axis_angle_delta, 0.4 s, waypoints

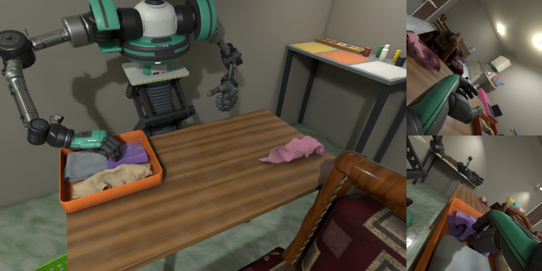R 440 -304 26, 10 42 -90, 18 88 43, 1, tips 16 42 122, 21 58 125, 4 58 124, -12 54 122, -27 56 109. L 450 69 164, 26 -96 9, -97 -26 1, 26, tips 15 -26 124, 21 -67 125, 4 -67 125, -13 -68 121, -28 -69 109. Base. Camera 1140 -333 541, -73 38 -56, 46 89 1

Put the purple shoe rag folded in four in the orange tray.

right position: 0.0 -0.1 0.1; rotation: -1.00 0.07 0.00 1.1; gripper: 1.6; thumb: -0.1 -1.2 0.2; index: 0.0 0.6 0.0; middle: 0.0 0.6 0.1; ring: 0.0 1.0 0.0; little: -0.1 0.9 0.1
left position: 0.0 0.0 0.0; gripper: 2.6; thumb: 0.0 0.0 0.0; index: 0.0 0.0 0.0; middle: 0.0 0.0 0.0; ring: 0.0 0.0 0.0; little: 0.0 0.0 0.0
base: 0.0 0.0 0.0
